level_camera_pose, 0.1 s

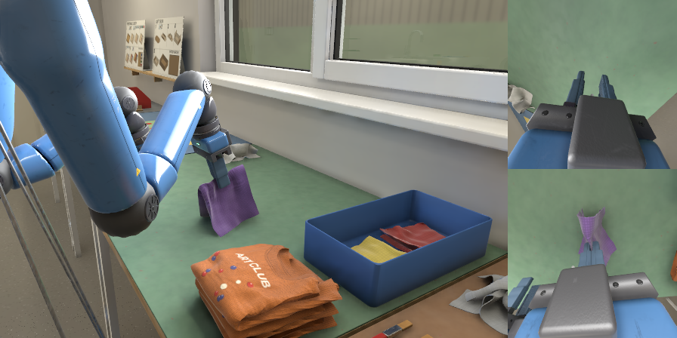R -73 321 876, 24 96 15, 54 0 -84, 3. L -248 363 991, 29 94 18, -79 34 -51, 30. Base. Camera 1209, 0 32 95, 100 0 0
R482580469524596515554500416003 L438591498529594518421534449030 B500500500

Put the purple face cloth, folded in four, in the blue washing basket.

R484577469527595517554500416001
